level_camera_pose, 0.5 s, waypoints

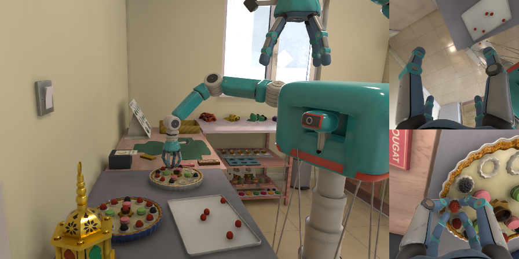R -104 463 1278, 0 100 0, -29 0 -96, 28, tips 0 -20 124, 21 0 123, 0 22 123, -21 0 123. L 190 -24 544, 0 100 0, -48 0 88, 126, tips 0 73 123, 73 0 123, 0 -73 123, -73 0 123. Base. Camera 1272, 1 21 98, 100 -2 0
R474616569500600500471500404028t500500500i500500500m500500500r500500500 L548494386500600500452500588126t500500500i500500500m500500500r500500500 B500500500

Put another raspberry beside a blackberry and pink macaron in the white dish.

R480608557499600501471500404035t500496499i503500500m500503500r496500500
